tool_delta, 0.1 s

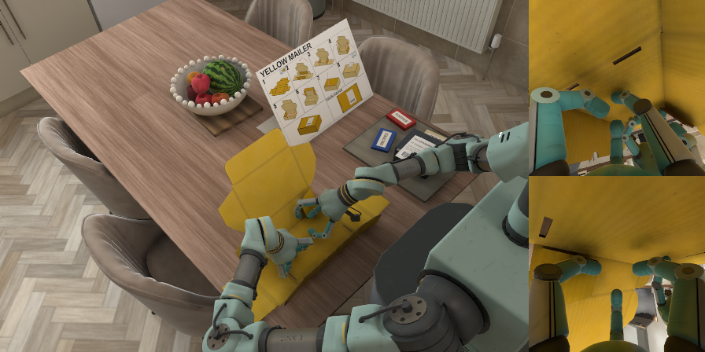R 17 1090 764, -73 68 -2, -38 -42 -82, 48, tips 0 -32 134, 27 16 132, -28 16 133. L -20 1110 669, 31 90 30, -68 -1 73, 10, tips 0 -1 145, 17 -10 109, -16 -10 108. Base. Camera 1127, -7 75 66, 100 9 0

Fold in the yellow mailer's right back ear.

R502499499498502500501t500500501i500500500m500500500 L508498515501501500518t500529511i500500499m500500500 B500500500
